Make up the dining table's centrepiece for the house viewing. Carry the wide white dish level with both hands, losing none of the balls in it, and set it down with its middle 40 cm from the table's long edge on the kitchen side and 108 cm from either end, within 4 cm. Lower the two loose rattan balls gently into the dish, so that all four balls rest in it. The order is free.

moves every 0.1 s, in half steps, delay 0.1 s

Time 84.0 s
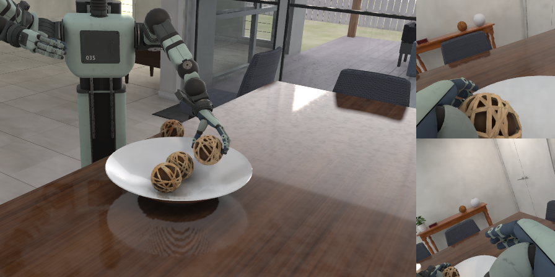C522 R401569572592529526529494405080t513490603i518589604m503590605r489590602e311542641 L501637555476581447413506549081t498506602i518396594m502407601r487409599e462565645

L502550485497502501500
L499540493
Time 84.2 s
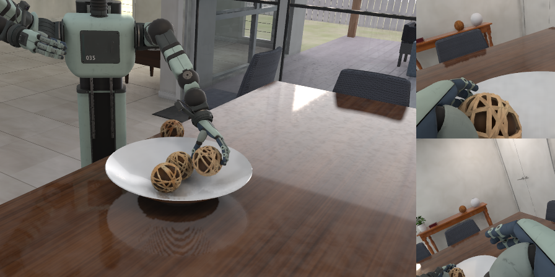C522 R401569573592529526529494405080t513490603i518589604m503590605r489590602e311542641 L501644552475581447413505549081t498506602i518396594m502407601r487409599e463571644

L500526496500502500500
L501516498
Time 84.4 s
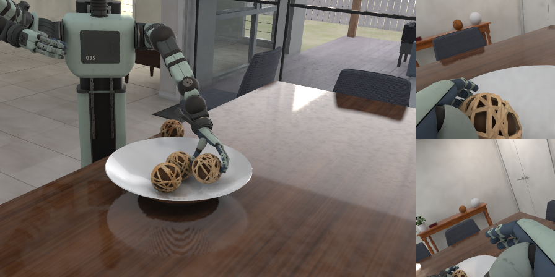C522 R401569573592529526529494405080t513490603i518589604m503590605r489590602e311542641 L501648551474580446413505550081t498506602i518396594m502407601r487409599e464574643

L502508501
hold
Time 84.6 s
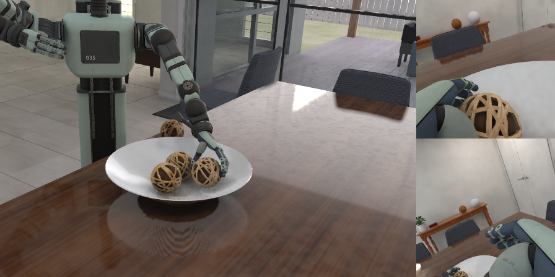C522 R401569573592529527529494405080t513490603i518589604m503590605r489590602e311542641 L501649550474581447414505550081t498506602i518396594m502407601r487409599e465576643

L498498503
hold
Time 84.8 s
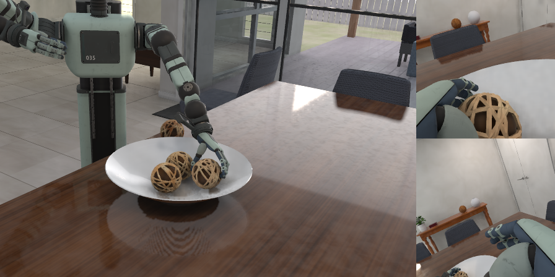C522 R401569573592529527529494405080t513490603i518589604m503590605r489590602e311542641 L501650550474581447414505550081t498506602i518396594m502407601r487409599e465576643

Lt500494501
Lt500497501m500501500r500502500
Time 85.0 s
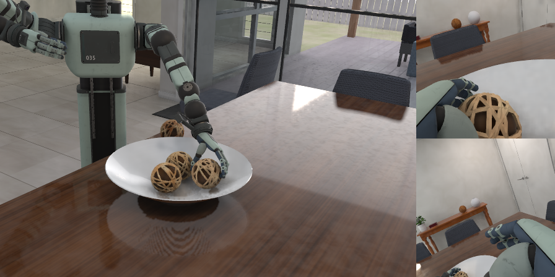C522 R401569573592529527529494405080t513490603i518589604m503590605r489590602e311542641 L501650550474581447414505550081t498506602i518396594m502407601r487409599e465576643

L501498503t500501500m500499500r500499500
Li500499500
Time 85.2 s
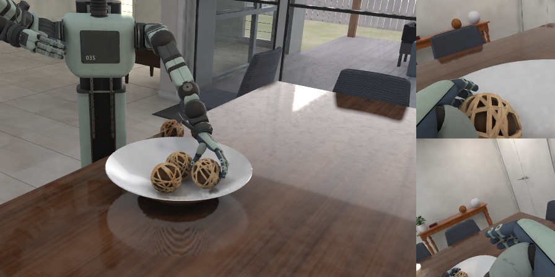C522 R401569573592529527529494405080t513490603i518589604m503590605r489590602e311542641 L501649550474581447414505550081t498507602i518396594m502406601r487409599e465576643

Lt500501499i500498499m500499499r500499500
L502490505i500498498m500499499r500499500
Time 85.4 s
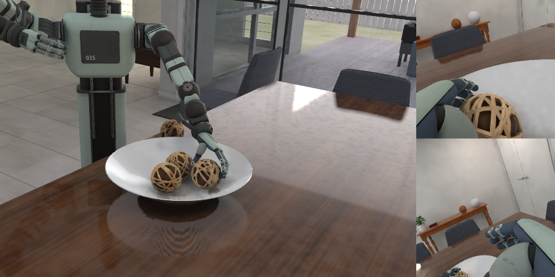C522 R401569573592529527529494405080t513490603i518589604m503590605r489590602e311542641 L501650550474581447414505550081t498507601i518395594m502406601r487408599e465576643

L503476511t500502499i500498498m500498498r500498500
R510508515498498503500 L505458516t501507498i500497497m500494497r500495499
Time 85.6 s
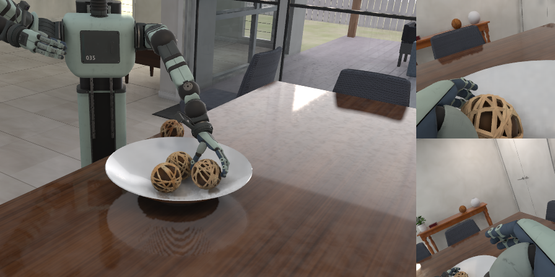C522 R401569573592529527529494405080t513490603i518589604m503590605r489590602e311542641 L501648551474581447414505550081t498508601i518394593m502405600r487407599e465573644

R524522531494496506500 L507440520499500502500t507514495m500492497r501495499e492454507
R540538552491494511500 L516428529t509514495i500498498m501493497r502494497
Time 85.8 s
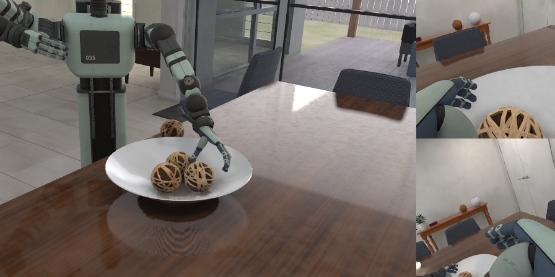C522 R403572575591532527531493405080t513490603i518589604m503590605r489590602e312541642 L502642553474580446414505550081t500514599i518392591m502400598r487403598e464568644

R553548566490492515500 L527420538t509511495r502494496
R561554575488490518500 L539436540499496506500t508506497i500500501m501498499r501493495
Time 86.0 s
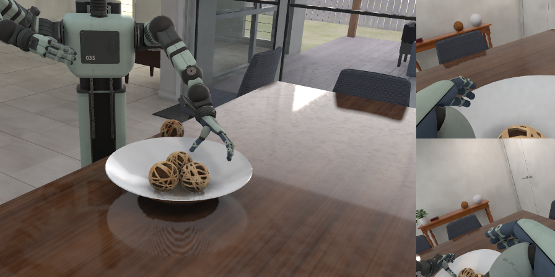C522 R409577582588537529534492406080t513490603i518589604m503590605r489590602e315539642 L505633556474580446414505550081t507522596i518391590m503397596r489400596e463560646

R565556577488490518500 L544464536500488516500i500501501
R564554574486490517500 L544484531501480523500t504502499i500502502
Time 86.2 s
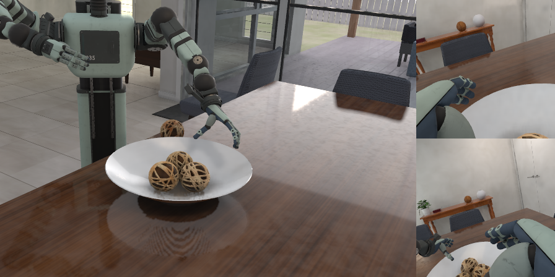C522 R415583590584545530538490408080t513490603i518589604m503590605r489590602e319536642 L510629560472579445411501546081t511525595i518391591m503396596r489396593e467556649

R564554574487490516500 L540492527500478525500i500503502m500499499
R562554578488490518500 L537494528499476527500i500503503
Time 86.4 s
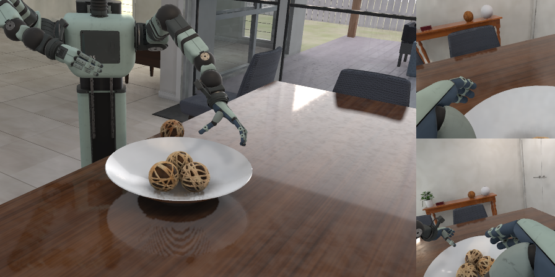C522 R422590598580551531542488410080t513490603i518589604m503590605r489590602e324534641 L514628563469576443408492539081t512525594i518393592m503396596r489395593e470555650

R562552578488490518500 L536496527499476527500i500503503m500499500
R564552579488490518500 L537496528499476527500
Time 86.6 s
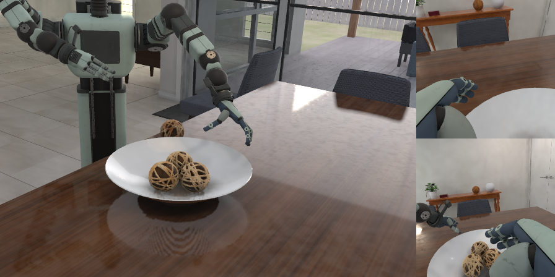C522 R429595606575558531546487412080t513490603i518589604m503590605r489590602e331532641 L518627565467573440406483530081t512526594i518394594m503395595r489395593e474554652

R562554578489490517500 L537498525500478525500
R562554578489490517500 L537500525500478525500i500501500
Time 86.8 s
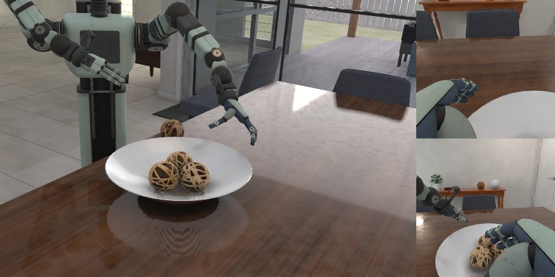C522 R435602614570564531551486415080t513490603i518589604m503590605r489590602e340530641 L522627567465570437406474522081t512526594i518395595m503395596r489395593e478553654

R561556575487490516500 L537500525499476527500
R559558574486490517500 L536500527499476527500
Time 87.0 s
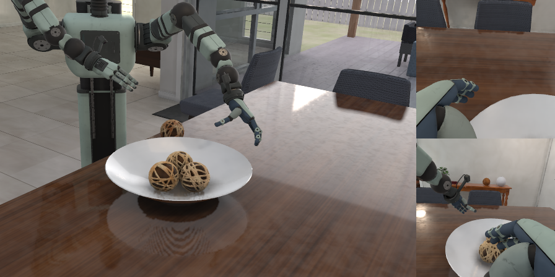C522 R442608622565570531555485418080t513490603i518589604m503590605r489590602e349530641 L527627570464566434408464514081t512526594i518396595m503395596r489395593e482553656

R556560572488490518500 L536498527500478525500
R555564570489490517500 L534496526500478525500
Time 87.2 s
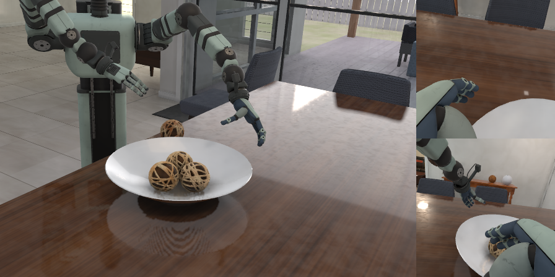C522 R448615629559575530559485420080t513490603i518589604m503590605r489590602e360530643 L531627572464563431411456506081t513526594i518396594m503395596r489395593e486554658

R555570570489490517500 L534498526499476527500
R548564561488492514500e583532512 L531500522500478525500
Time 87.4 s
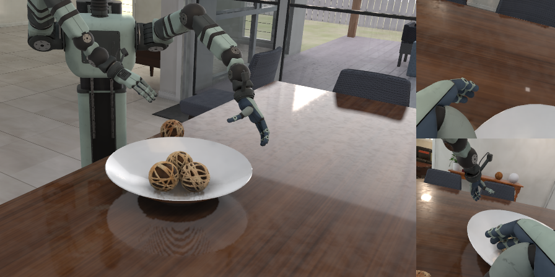C522 R454622636553580529563486423080t513490603i518589604m503590605r489590602e371532645 L535627574464559428415447499081t513526594i518396594m503395596r489395593e490554660

R540558552489492512500e560542495 L528500520500482521500
R529546539491494511500e537542484 L519498515500486516500
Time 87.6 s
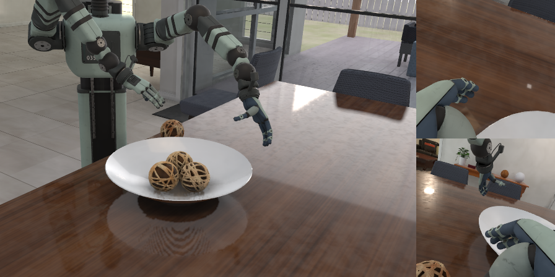C522 R459629642548584527566486426080t513490603i518589604m503590605r489590602e377536645 L538627576465556425420440493081t513526594i518396594m503395596r489395593e493556662

R518534529495496509500e524538481 L510496510500490512500
R508518518497498505500e512524486 L504498509499494506500
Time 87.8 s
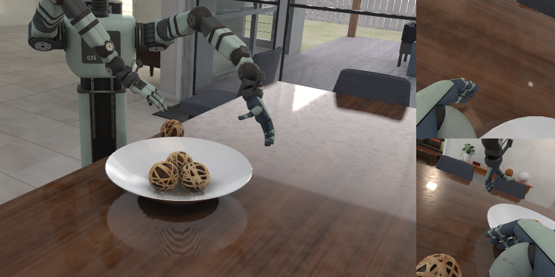C522 R461633645544586526567487427080t513490603i518589604m503590605r489590602e380540643 L540627577465555424424436489081t513526594i518396594m503395596r489395593e495557663

R502504508
L498496503500500500500
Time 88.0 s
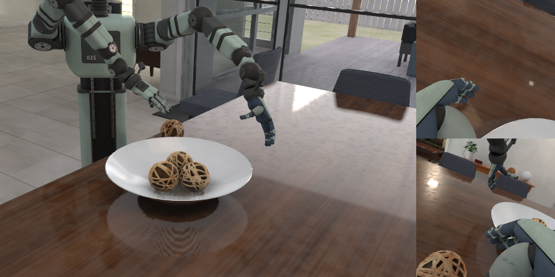C522 R462634646544586526568487428080t513490603i518589604m503590605r489590602e381541642 L540627578465554423424436489081t513526594i518396594m503395596r489395593e495556664

L497496501
hold
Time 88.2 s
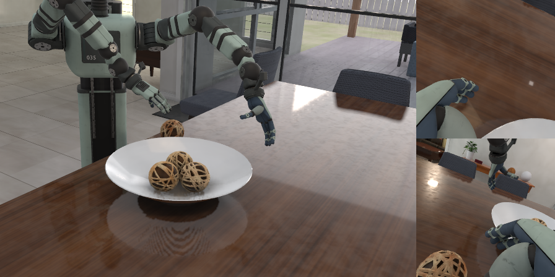C522 R462634646544586525568487428080t513490603i518589604m503590605r489590602e381541643 L541627578465554423424436489081t513526594i518396594m503395596r489395593e495557664

hold
hold
hold
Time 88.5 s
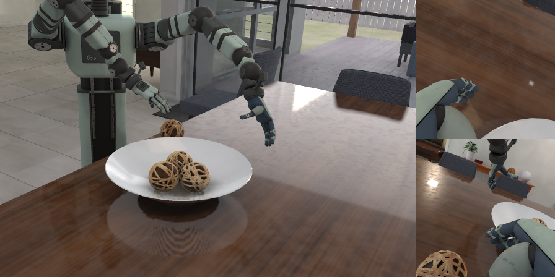C522 R462634646544586526568487428080t513490603i518589604m503590605r489590602e381541643 L541627577465554423424436489081t513526594i518396594m503395596r489395593e495557664

R496498503 L495496502
L493496501
hold
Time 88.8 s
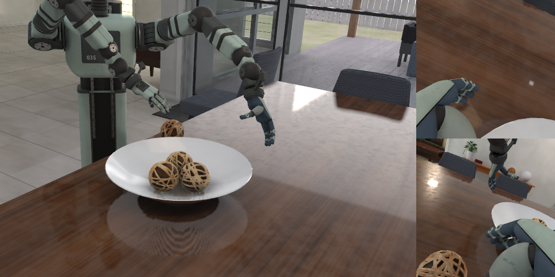C522 R462634646544586526568487428080t513490603i518589604m503590605r489590602e381541643 L540627577465554423424436489081t513526594i518396594m503395596r489395593e495556664

R497498501
hold
Ri500501500
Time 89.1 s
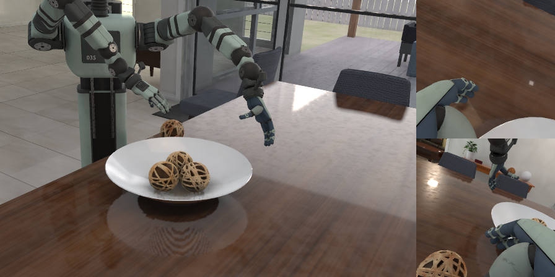C522 R462634646544586526568487428080t513490603i518589604m503590605r489590602e381541643 L540627577465554423424436489081t513526594i518396594m503395596r489395593e495556663

Rt500496499i500505498m500502499r500501500
Rt500489494i500512493m500509495r500506497
Rt499484490i500516490m500513492r500511493
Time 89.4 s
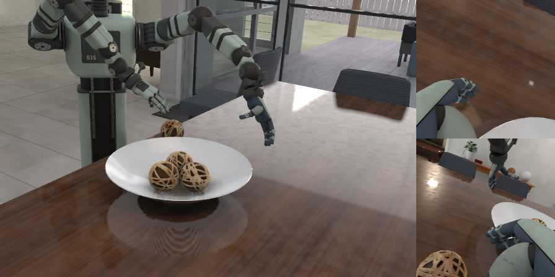C522 R462634646544586526568487428080t512486602i518593603m503592604r489592602e381541643 L540627577465554423424436489081t513526594i518396594m503395596r489395593e495556663

Rt499484488i500516489m500518488r500517488
Rt499489491i500513490m500514490r500513491
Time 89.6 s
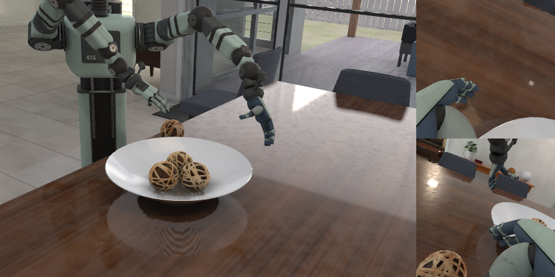C522 R462634646544586526568487428080t512475595i518602598m503602598r489600596e381541643 L540627577465554423424436489081t513526594i518396594m503395596r489395593e495556663

Ri500509492r500509493
Rt501497497i500507493m500503497r500505496
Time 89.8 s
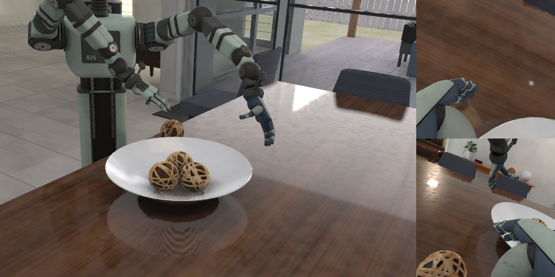C522 R462634646544586526568487428080t511470590i517607594m503610592r489608591e381541643 L540627577465554423424436489081t513526594i518396594m503395596r489395593e495556663

Ri500505494
Ri500504495r500502498
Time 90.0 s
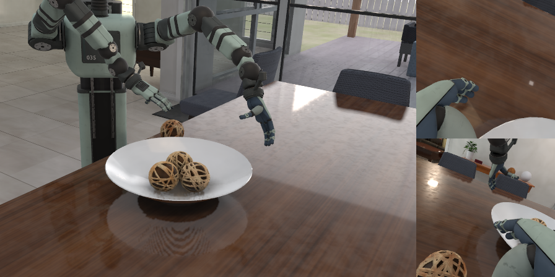C522 R462634646544586526568487428080t513469589i517610592m503611591r489611588e381541643 L540627577465554423424436489081t513526594i518396594m503395596r489395593e495556663

Ri500503496
Ri501502496
hold
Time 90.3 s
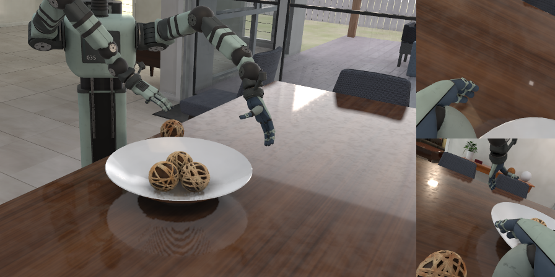C522 R462634646544586526568487428080t513469589i517611591m503611591r489611588e381541643 L540627577465554423424436489081t513526594i518396594m503395596r489395593e495556663

hold
Ri500499500
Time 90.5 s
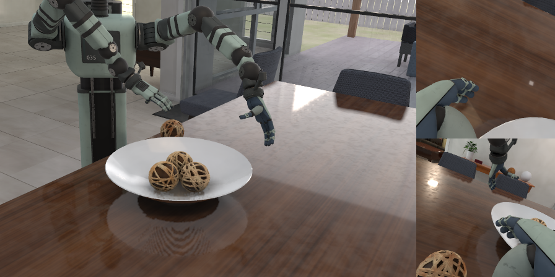C522 R462634646544586526568487428080t513469589i518611589m503611591r489611588e381541643 L540627577465554423424436489081t513526594i518396594m503395596r489395593e495556663

R500506504t500502503i500494505m500497503r500497503e502514492
R509526512t500505504m500495504r500495504e509540475
